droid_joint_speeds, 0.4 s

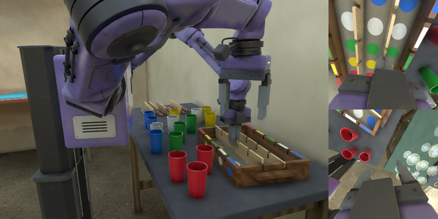R joints 153 63 47 121 -24 -112 36, 398 -263 249, 0 0 -100, 74 -67 0, 75. L joints 135 -12 28 90 -2 -54 -31, 490 10 65, 0 0 -100, -100 -8 0, 5. Torso joints 690. Base. Camera 183 -761 384, 7 97 -24, 100 -8 -3

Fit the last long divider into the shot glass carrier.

[0.00, 0.00, 0.00, 0.00, 0.00, 0.00, 0.00, 0.20, -0.01, 0.00, -0.01, 0.00, -0.01, 0.02, -0.01, 1.00, 0.000, 0.000, 0.000, 0.000]
